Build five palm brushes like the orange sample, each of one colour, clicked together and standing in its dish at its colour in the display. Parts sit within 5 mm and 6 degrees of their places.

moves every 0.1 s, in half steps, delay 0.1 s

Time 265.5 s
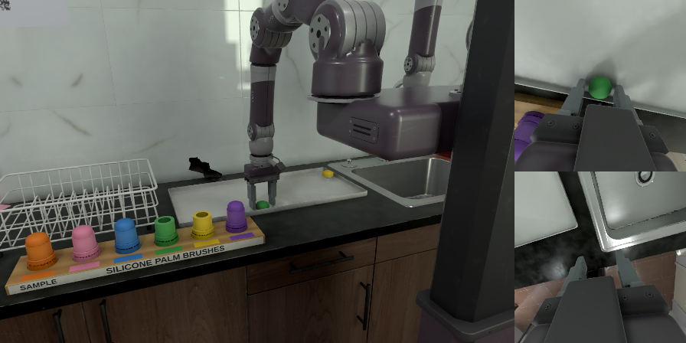C519 R610569507497599512597500525056e615442488 L502612492500600499592500540054e509486476

hold
L501498497502500499472
hold
hold
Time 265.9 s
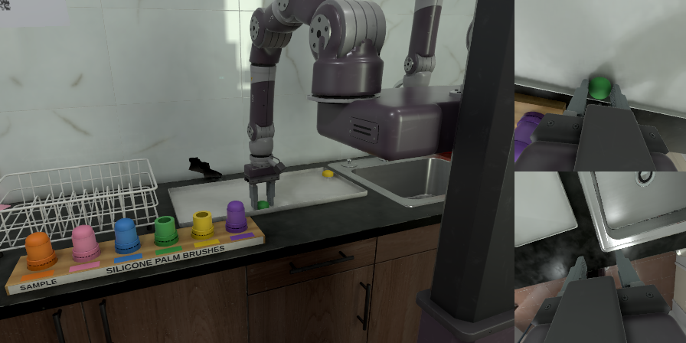C519 R610569507497599512597500525056e615442488 L502612492500600500592500540039e509486476

hold
L501496497
L502478499
L499458496
L481438483500492500500
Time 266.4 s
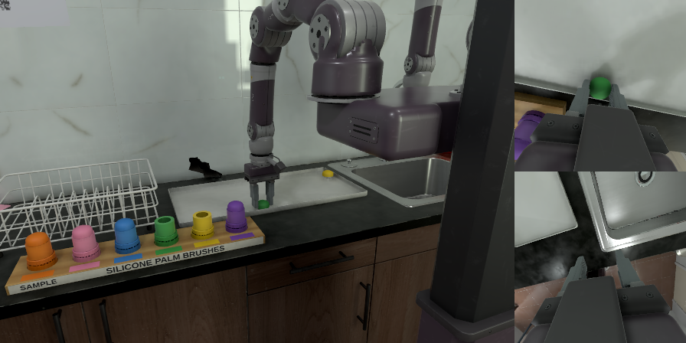C519 R610569507497599512597500525056e615442488 L502609492500600501592500540038e509482475

L462430469498484501500
L439446454498476501500
L424468442500470500500
L419478438500468500500
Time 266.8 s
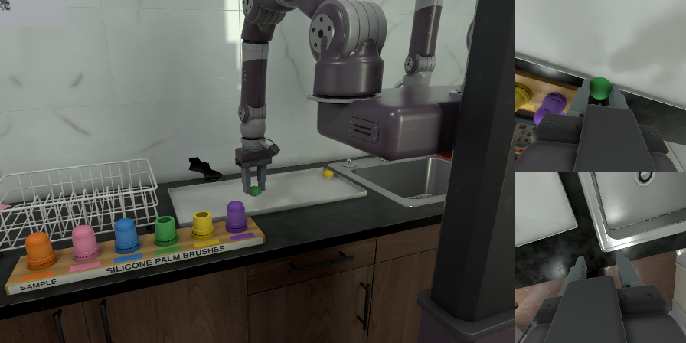C519 R610569507497599512597500525056e615443488 L492596485500600501585500552038e500471467

L416480436498468501500
L416480436498466501500
L418480436498466501500
L418480436499468503500
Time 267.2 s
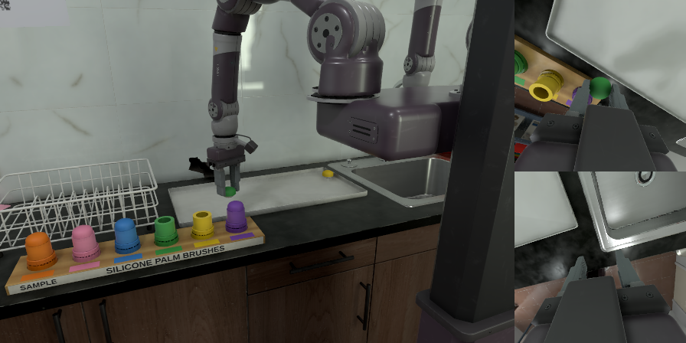C519 R610569507497599512597500525056e615443488 L476593473501600501572499570038e490468458

L418478436499470503500
L418478436498470501500
L418480436498470501500
L416480436499472503500
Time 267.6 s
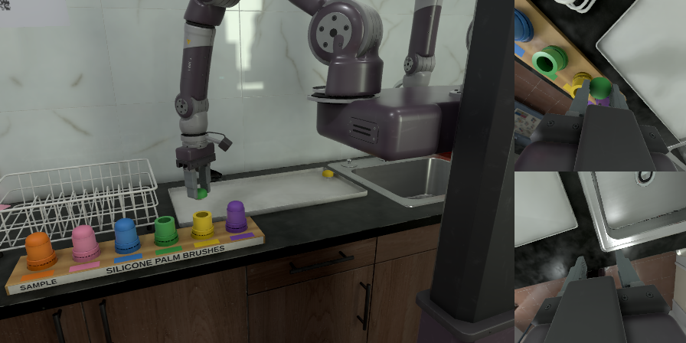C519 R610569507497599512597500525056e615443488 L456588458501600500551499586038e478465442

L419480438498474501500
L424484442500478500500
L435490449501480502500
L461504467499488503500
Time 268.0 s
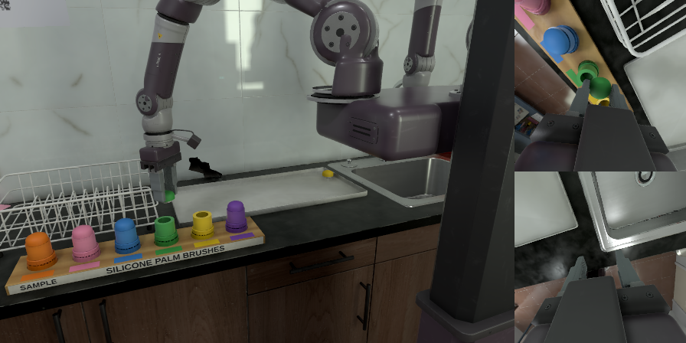C519 R610569507497599512597500525056e615443488 L439585445501600501535499594038e471467431

L484514484498496501500
L496512495
L500506500
hold
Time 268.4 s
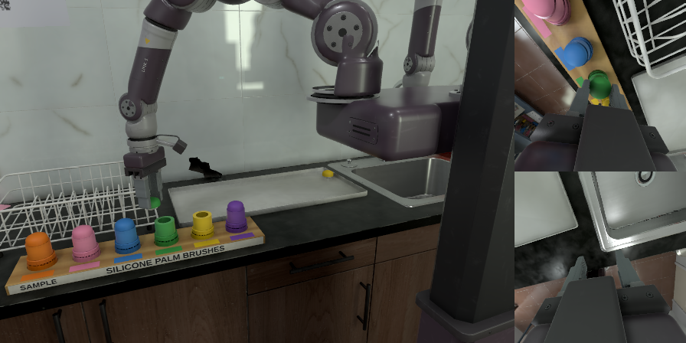C519 R610569507497599512597500525056e615443489 L434587442501600500531500595038e470470431

hold
hold
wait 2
L504496501
hold
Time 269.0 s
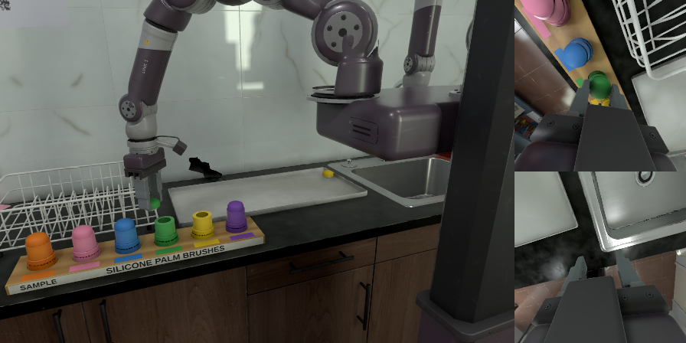C519 R610569507497599512597500525056e615443489 L434587443500600500531500595038e470470431

L504498499
hold
hold
L513500495
L523502492
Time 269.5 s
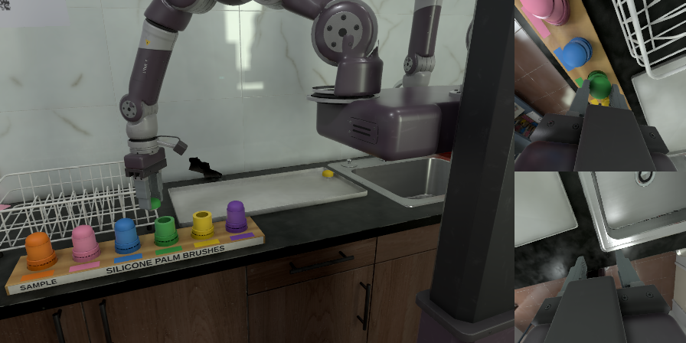C519 R610569507497599512597500525056e615443489 L435587443500600500531500595038e470470431

L528504490
L532508489
L526512491
L519516493
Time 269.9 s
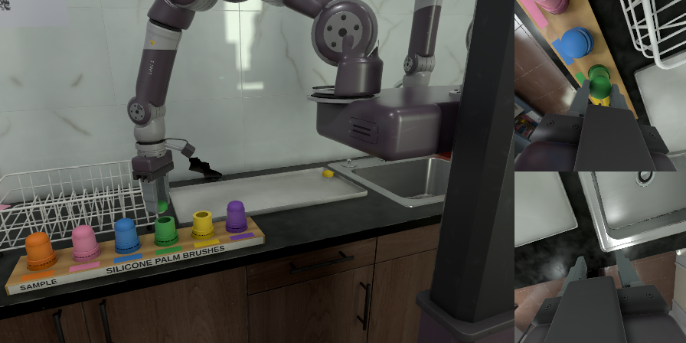C519 R610569507497599512597500525056e615443489 L440589441500600500531500595038e471469430

L509518497
L504518499
L502516499
L504514499
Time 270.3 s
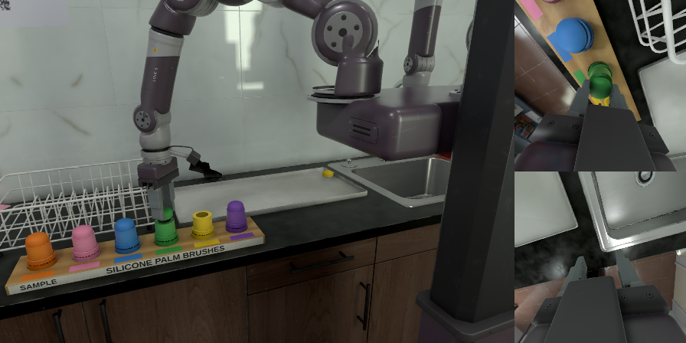C519 R610569507497599512597500525056e615443489 L442593440500600500531500595038e470472431

L504514499
L502516499501500502500
L504518499
L504522499
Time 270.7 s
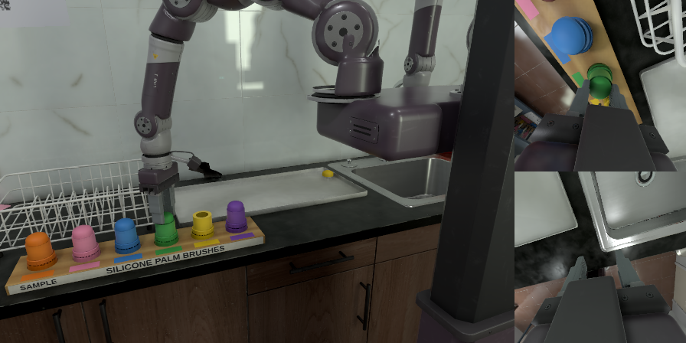C519 R610569507497599512597500525056e615442489 L442596440500600500531500595038e470474431

L502524499
hold
hold
L504512499
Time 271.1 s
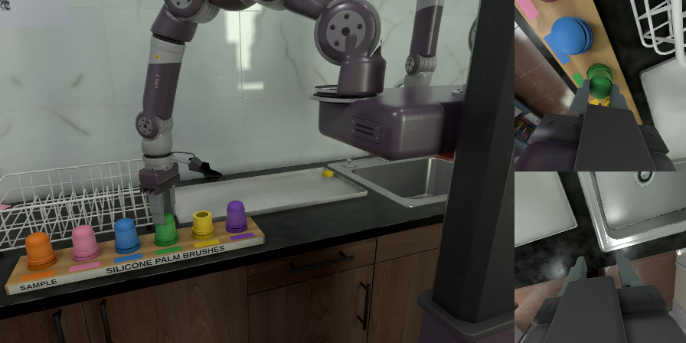C519 R611569507497599512597500525056e615443489 L442596440499600500531500595038e469475431

L504506499
L504504499
L504504499499500498516
hold
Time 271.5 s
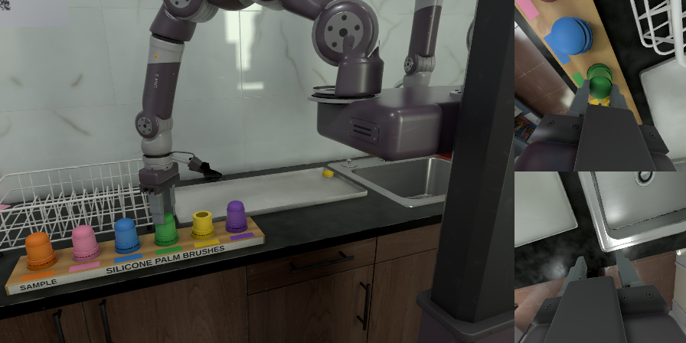C519 R610569507497599512597500525056e615443489 L442596440499600500531500595039e470475431

hold
hold
L501492497
L504476499
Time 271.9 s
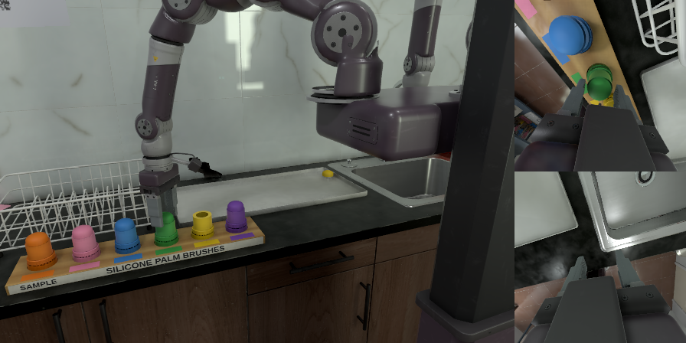C519 R610569507497599512597500525056e615443488 L442597440500600500531500595054e470475431

L508460506501502502500
L532460529501510504500
L555468555503520508500
L571484570505528509500
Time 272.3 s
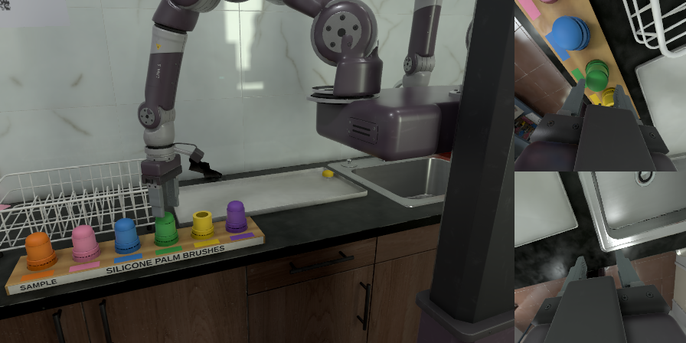C519 R610568507498599512597500525056e615443489 L446589445497600501536500593054e475466435

L575498575505530509500
L575506575505530509500
L575506575507532508500
L575504575507532508500
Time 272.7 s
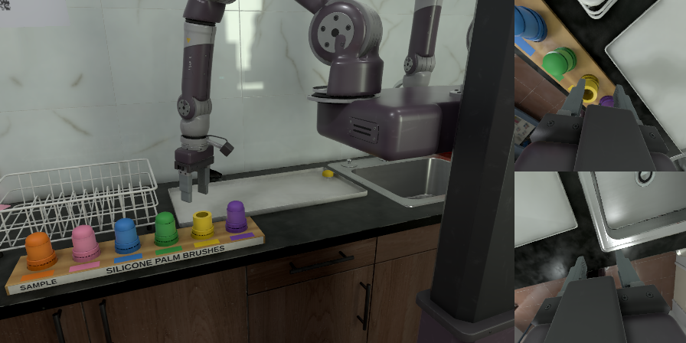C519 R610569507497599512597500525056e615443489 L462589461491599506556500583054e485464448

L578506576507532508500
L579506580509534507500
L580504582509534507500
L579504580511532507500
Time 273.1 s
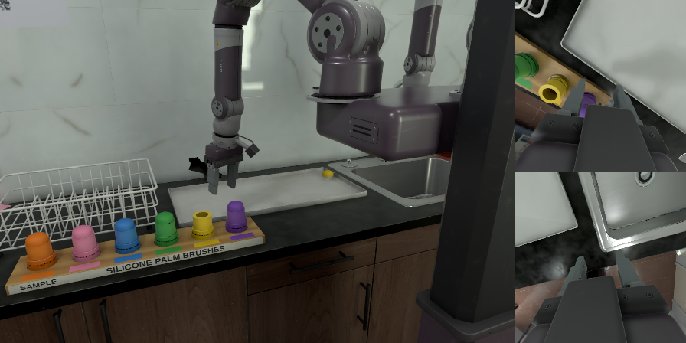C519 R610569507497599512597500525056e615442489 L478590478487598514575500566054e497465460

L579506578511532507500
L577504579510532505500
L578504576512532504500
L579504578512530504500
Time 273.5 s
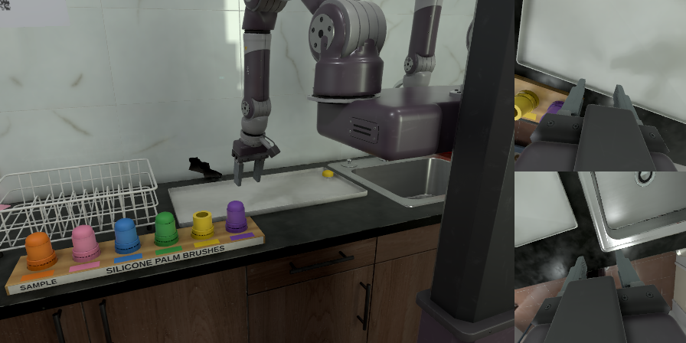C519 R610569507497599512597500525056e615442489 L493591493487597522587501549054e507467467

L579504578511528502500
L579504578511528502500
L579504578511526502497
L579504578513524502497
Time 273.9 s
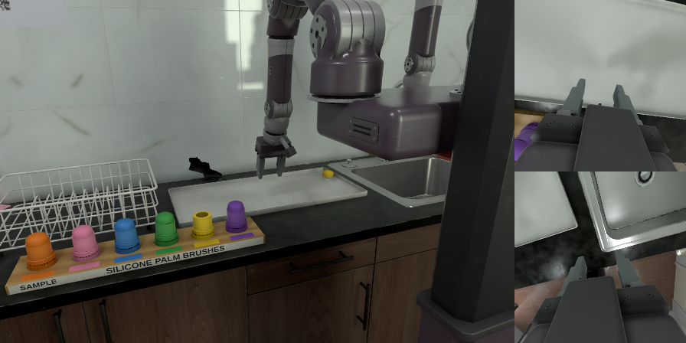C519 R610569507497599512597500525056e615442488 L510593511490594532596501529054e520471474

L578504576513524500500
L578504576513524500500
L578504576513522500500
L578502576513520500500
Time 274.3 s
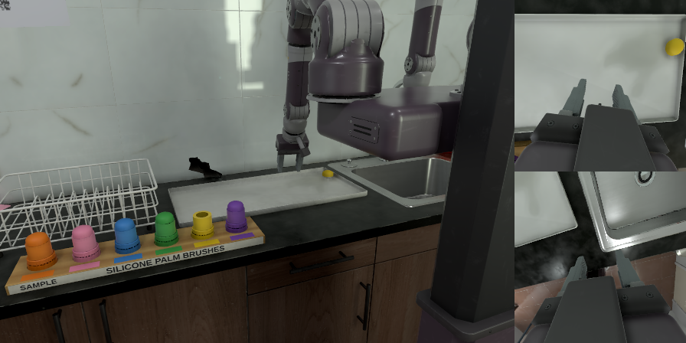C519 R610569507497599512597500525056e615442488 L527594528495591542599500511051e532476479

L578502576513518500500
L578502576513516500500
L578504576512516498500
Re499500498 L580502576512516498500e540542522
